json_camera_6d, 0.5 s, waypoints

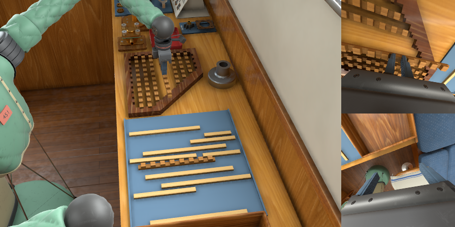R -147 338 793, 0 71 70, 2 70 -71, 110. L -29 -185 1536, 0 72 70, 18 68 -71, 16. Base. Camera 1871, 0 -71 -70
{"right": {"position": [-0.147, 0.338, 0.793], "rotation": [1.000, -0.015, 0.018, 0.024, 0.702, -0.712], "gripper": 0.110}, "left": {"position": [-0.029, -0.185, 1.536], "rotation": [0.983, -0.128, 0.129, 0.182, 0.685, -0.706], "gripper": 0.016}, "base": [0.000, 0.000, 0.000]}

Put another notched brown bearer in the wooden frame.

{"right": {"position": [-0.147, 0.338, 0.793], "rotation": [1.000, -0.015, 0.019, 0.024, 0.701, -0.712], "gripper": 0.110}, "left": {"position": [-0.047, -0.215, 1.592], "rotation": [0.990, -0.100, 0.101, 0.142, 0.692, -0.707], "gripper": 0.000}, "base": [0.000, 0.000, 0.000]}
